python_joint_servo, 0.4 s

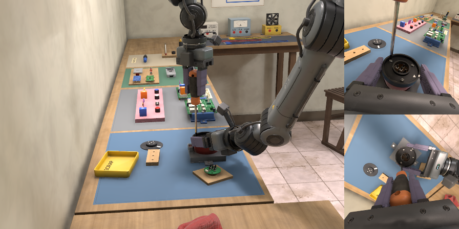R joints 66 7 -100 86 -74 -23 120, 375 22 207, 0 2 -100, -74 68 1, 33. L joints 21 28 -98 62 27 26 -138, 342 30 59, 42 -85 -32, -89 -45 0, 81. Torso joints 670. Base. Camera 506 1176 544, -5 -94 -33, -100 7 -4
right.servo_j([1.146, 0.123, -1.749, 1.502, -1.288, -0.403, 2.100])
right.gripper.move(0.033)
left.servo_j([0.362, 0.489, -1.703, 1.077, 0.471, 0.454, -2.408])
left.gripper.move(0.081)
torso.move(0.670)
base.move(0.000, 0.000, 0.000)

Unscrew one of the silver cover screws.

right.servo_j([1.164, 0.112, -1.802, 1.490, -1.238, -0.379, 2.190])
right.gripper.move(0.020)
left.servo_j([0.363, 0.491, -1.704, 1.080, 0.471, 0.452, -2.408])
left.gripper.move(0.072)
